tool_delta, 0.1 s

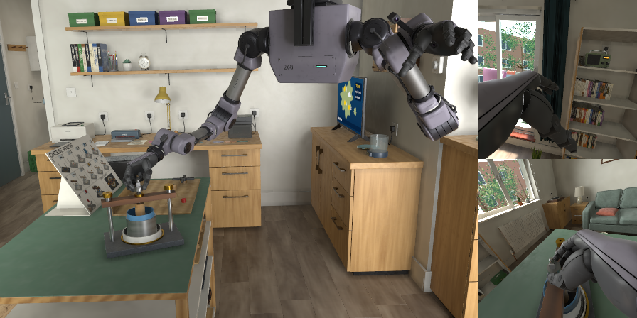R -346 406 1292, 14 70 -70, -98 -2 -22, 22, tips 15 29 124, 22 67 126, 5 65 125, -12 43 56, -28 40 51. L 369 9 813, -52 59 -62, -45 42 79, 96, tips 15 12 123, 26 -105 124, 5 -106 125, -16 -106 122, -40 -102 103. Base. Camera 607, -1 24 97, 100 2 0

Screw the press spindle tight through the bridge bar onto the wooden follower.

R500500500500500500502t500499499i500501500m500502500r500499500l500500500 L500500500
